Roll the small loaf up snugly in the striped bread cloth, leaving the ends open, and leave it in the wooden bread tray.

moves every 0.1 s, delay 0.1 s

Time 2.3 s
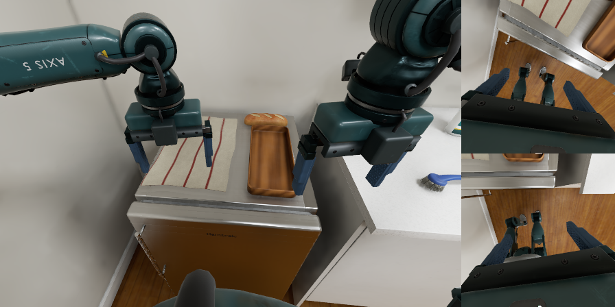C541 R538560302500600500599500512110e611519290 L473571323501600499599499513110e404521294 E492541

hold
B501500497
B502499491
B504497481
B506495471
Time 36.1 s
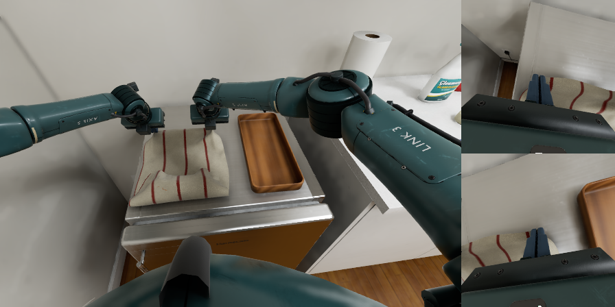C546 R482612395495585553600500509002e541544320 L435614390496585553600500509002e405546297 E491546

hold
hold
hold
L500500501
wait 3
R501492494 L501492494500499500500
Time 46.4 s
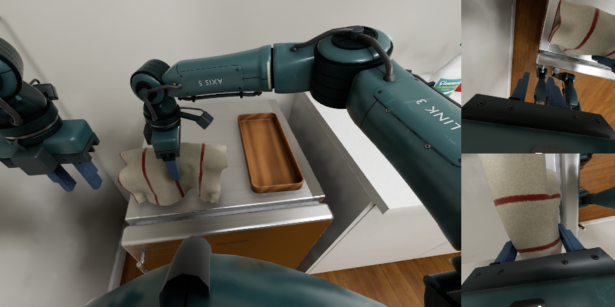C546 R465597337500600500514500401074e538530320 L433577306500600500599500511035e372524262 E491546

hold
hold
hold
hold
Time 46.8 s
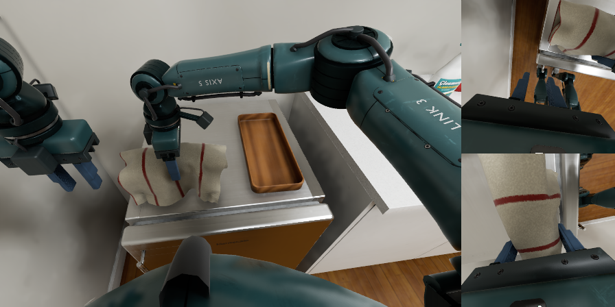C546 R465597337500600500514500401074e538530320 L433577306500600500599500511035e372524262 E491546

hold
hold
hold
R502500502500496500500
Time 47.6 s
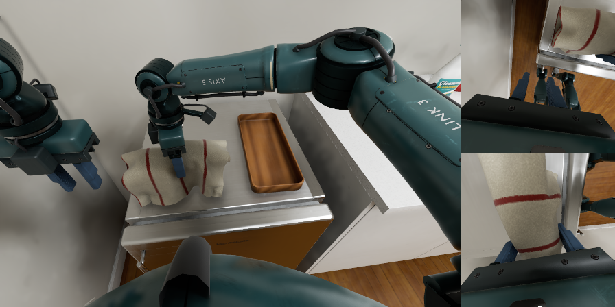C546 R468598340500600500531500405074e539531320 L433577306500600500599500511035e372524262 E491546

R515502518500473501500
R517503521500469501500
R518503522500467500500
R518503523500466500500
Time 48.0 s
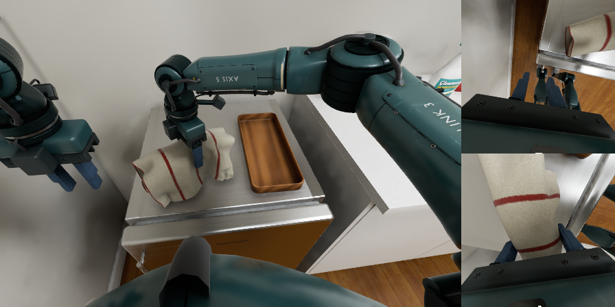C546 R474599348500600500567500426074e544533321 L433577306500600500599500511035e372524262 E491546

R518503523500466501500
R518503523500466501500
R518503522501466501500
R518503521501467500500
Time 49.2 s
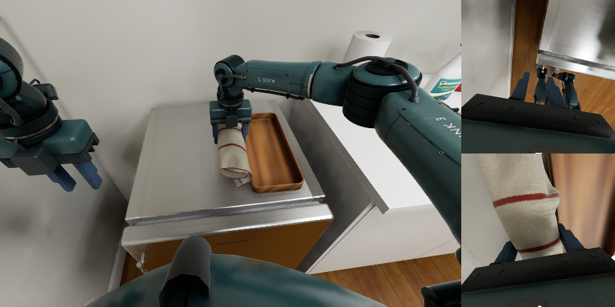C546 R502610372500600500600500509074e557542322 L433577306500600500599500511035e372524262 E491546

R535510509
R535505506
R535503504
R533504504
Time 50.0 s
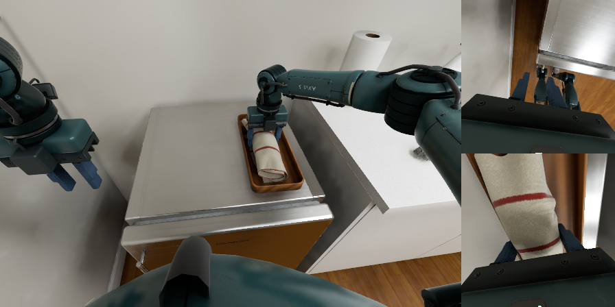C546 R526617376500600500600500509074e573544319 L433577306500600500599500511035e372524262 E491546

R506515500
R504509501
hold
hold
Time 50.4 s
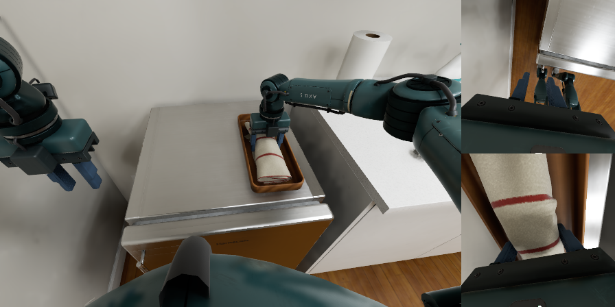C546 R528621376500600500600500509074e573546319 L433577306500600500599500511035e372524262 E491546

hold
hold
R500500500500500500519
hold
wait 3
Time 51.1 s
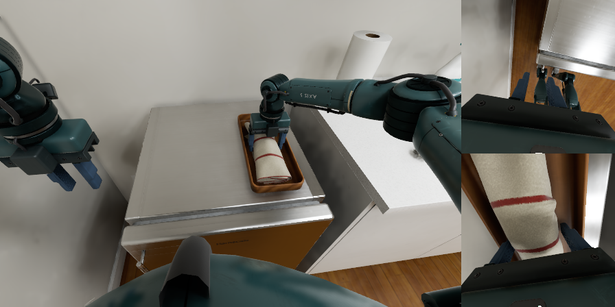C546 R528621376500600500600500509093e573546319 L433577306500600500599500511035e372524262 E491546

R500493499
R500484497
R500470495
R500459492
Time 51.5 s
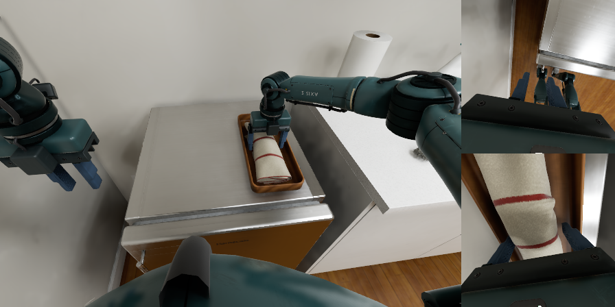C546 R528617375500600500600500509093e575542318 L433577306500600500599500511035e372524262 E491546

R502454483
R503457471
R505462462500500500500
R505467457e530478485
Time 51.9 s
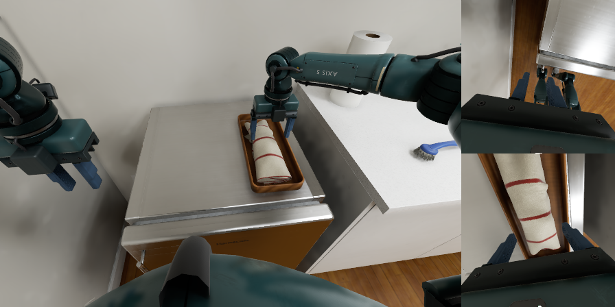C546 R529599366500600500600500509093e586533315 L433577306500600500599500511035e372524262 E491546

R505470456
R504473458
R504478465
R503484475
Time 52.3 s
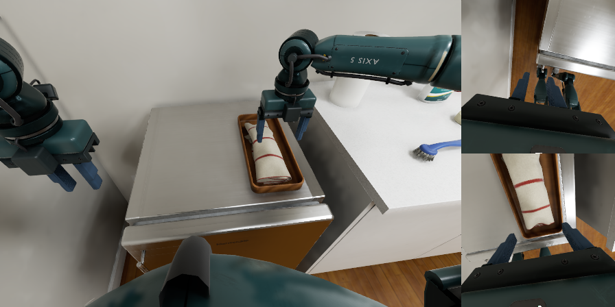C546 R531588349500600500600500509093e596527308 L433578306500600500599500511035e372524262 E491546

R501491486
hold
R500500499
hold
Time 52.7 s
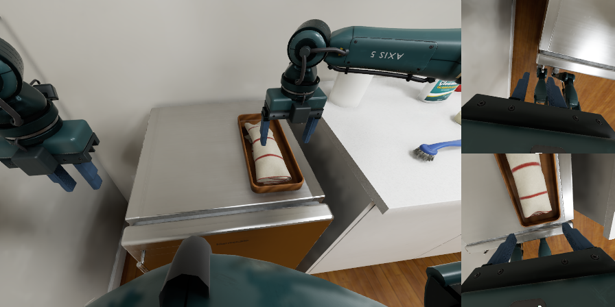C546 R531584344500600500600500509093e598526307 L433578306500600500599500511035e372524262 E491546

hold
hold
hold
hold
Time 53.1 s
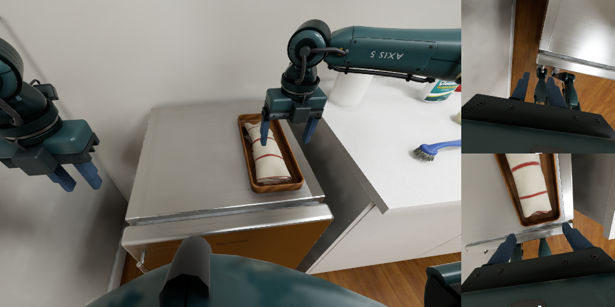C546 R531584344500600500600500509093e598526307 L433578306500600500599500511035e372524262 E491546

hold
hold
hold
hold
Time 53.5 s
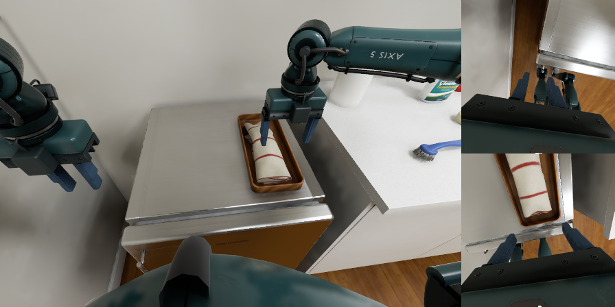C546 R531584344500600500600500509093e598526307 L433578306500600500599500511035e372524262 E491546

done
